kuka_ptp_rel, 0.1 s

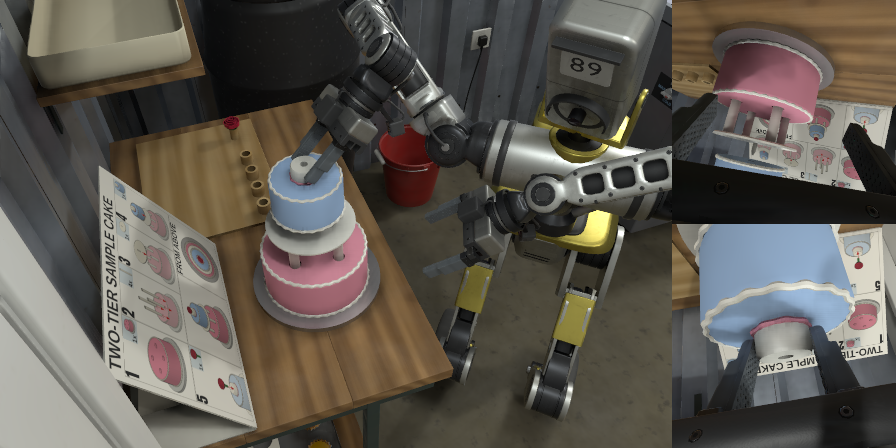R joints 24 133 15 122 -76 85 -108, 340 -390 292, 54 -46 -70, 65 76 0, 45. L joints 146 4 -114 117 -81 11 -129, 301 -180 156, 20 -75 -63, 96 29 -4, 110. Torso joints 248. Base. Camera 930 -42 862, -62 -32 -72, -42 91 -4

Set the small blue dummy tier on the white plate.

R: PTP_REL {A1 0.27, A2 -0.67, A3 -0.91, A4 1.59, A5 -0.99, A6 -0.56, A7 1.16}
R: GRIP(35.1)
L: PTP_REL {A1 -0.06, A2 -0.02, A3 0.04, A4 -0.05, A5 0.04, A6 0.06, A7 -0.06}
